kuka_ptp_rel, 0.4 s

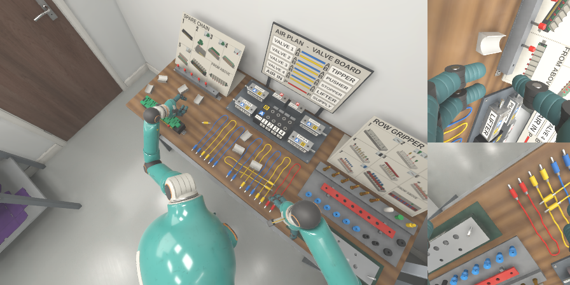R joints 126 39 -55 103 112 -108 8, 372 11 1088, 0 0 -100, 0 100 0, 126, tips 0 -75 146, 12 74 147, -12 74 147. L joints -6 34 94 125 -115 97 10, 183 682 980, 65 43 -62, 37 54 76, 25, tips 0 22 146, 12 -20 146, -12 -20 146. Torso joints 406. Base. Camera 171 66 1905, 8 36 -93, 93 -35 -6

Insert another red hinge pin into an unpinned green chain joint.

R: PTP_REL {A1 0.05, A2 -0.01, A3 0.01, A4 -0.06, A5 0.01, A6 -0.04, A7 -0.03}
L: PTP_REL {A1 -5.40, A2 18.59, A3 -11.76, A4 -16.37, A5 -0.85, A6 1.20, A7 38.08}
L: GRIP(25.2)
